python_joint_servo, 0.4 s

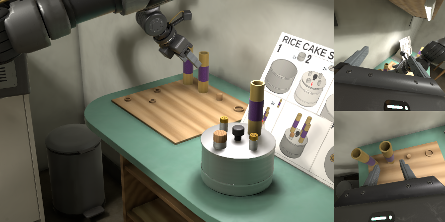R joints 104 1 -113 95 -56 -29 -15, 628 30 124, 64 19 -74, 29 -96 0, 56. L joints 54 56 -27 137 -44 -25 -82, 539 192 361, 75 -66 -7, -66 -75 -3, 110. Torso joints 693. Camera 55 -1461 734, 28 85 -44, 95 -32 -1
right.servo_j([1.812, 0.021, -1.966, 1.649, -0.985, -0.506, -0.266])
right.gripper.move(0.056)
left.servo_j([0.937, 0.981, -0.471, 2.385, -0.768, -0.436, -1.423])
left.gripper.move(0.110)
torso.move(0.693)

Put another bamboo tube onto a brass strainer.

right.servo_j([1.782, 0.006, -1.979, 1.548, -0.931, -0.480, -0.351])
